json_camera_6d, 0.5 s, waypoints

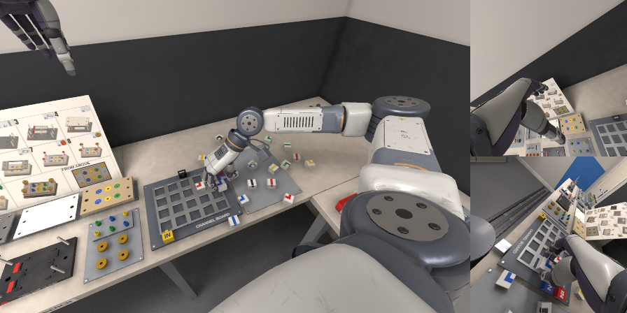R -44 84 608, 0 70 72, -90 32 -30, 24, tips 15 27 125, 24 67 125, 6 66 125, -10 41 58, -22 41 52. L -325 -188 371, 0 70 71, 61 57 -56, 96, tips 15 12 123, 21 -106 124, 4 -106 125, -13 -107 122, -28 -104 102. Base. Camera 1429, 0 -70 -71
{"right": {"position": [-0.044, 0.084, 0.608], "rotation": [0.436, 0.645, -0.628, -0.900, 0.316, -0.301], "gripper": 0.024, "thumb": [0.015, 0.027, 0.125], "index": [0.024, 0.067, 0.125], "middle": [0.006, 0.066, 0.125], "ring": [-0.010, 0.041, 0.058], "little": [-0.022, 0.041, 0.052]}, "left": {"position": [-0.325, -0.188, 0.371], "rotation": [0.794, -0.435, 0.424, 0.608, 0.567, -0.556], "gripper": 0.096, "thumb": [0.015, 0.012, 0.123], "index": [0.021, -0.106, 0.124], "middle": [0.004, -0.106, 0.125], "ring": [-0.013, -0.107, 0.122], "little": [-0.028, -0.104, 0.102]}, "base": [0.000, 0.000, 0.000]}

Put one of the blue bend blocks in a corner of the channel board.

{"right": {"position": [-0.043, 0.123, 0.590], "rotation": [0.427, 0.646, -0.632, -0.904, 0.308, -0.296], "gripper": 0.009, "thumb": [0.016, 0.035, 0.123], "index": [0.023, 0.064, 0.125], "middle": [0.006, 0.062, 0.124], "ring": [-0.010, 0.042, 0.058], "little": [-0.021, 0.041, 0.052]}, "left": {"position": [-0.325, -0.188, 0.372], "rotation": [0.794, -0.434, 0.425, 0.608, 0.567, -0.556], "gripper": 0.096, "thumb": [0.015, 0.012, 0.123], "index": [0.021, -0.106, 0.124], "middle": [0.004, -0.106, 0.125], "ring": [-0.013, -0.107, 0.122], "little": [-0.028, -0.104, 0.102]}, "base": [0.000, 0.000, 0.000]}
